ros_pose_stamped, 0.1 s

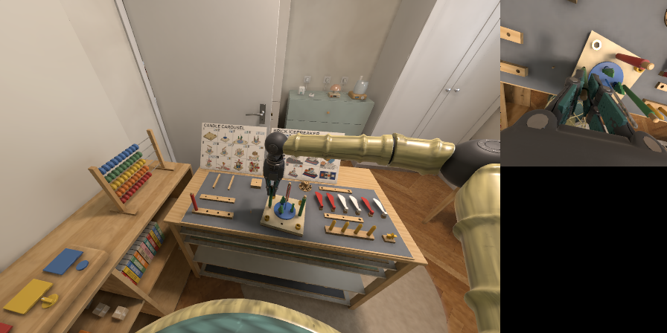R 667 80 164, -1 -1 -100, 12 -99 0, 10. Base. Camera 133 24 700, 76 22 -61, 28 -96 0
pose: {position: {x: 0.6670, y: 0.0801, z: 0.1636}, orientation: {x: 0.998, y: 0.059, z: -0.004, w: 0.002}}
gripper: {position: 0.0105}
base: {forward: 0.0000, left: 0.0000, turn_left: 0.000}

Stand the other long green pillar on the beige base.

pose: {position: {x: 0.6674, y: 0.0799, z: 0.1565}, orientation: {x: 0.998, y: 0.059, z: -0.003, w: 0.002}}
gripper: {position: 0.0067}
